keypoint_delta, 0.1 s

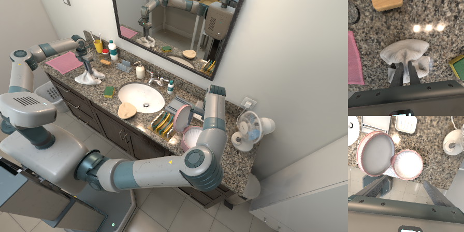R 223 731 484, 0 100 0, 90 0 -44, 128. L -598 918 1090, 0 100 0, 90 0 -44, 16. Base. Camera 984, 8 80 60, 99 -10 0

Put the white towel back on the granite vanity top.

R500500500 L500509500494500503507500497 B500500500
